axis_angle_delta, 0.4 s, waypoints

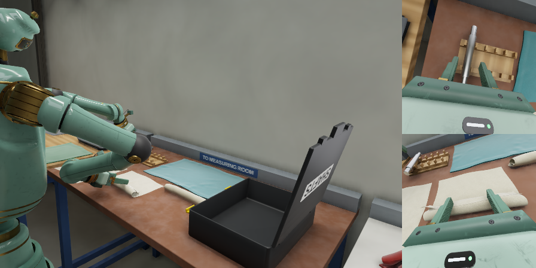R 401 -132 39, 91 0 -41, 0 -100 0, 78. L 669 130 99, 57 1 -82, 0 -100 -1, 48. Base. Camera -206 -1066 509, 75 62 -24, 65 -76 4

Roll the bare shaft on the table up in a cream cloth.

right position: 0.4 0.0 -0.3; rotation: -0.71 0.69 0.16 0.3; gripper: 7.8
left position: 0.0 0.0 0.0
base: 0.0 0.0 0.0
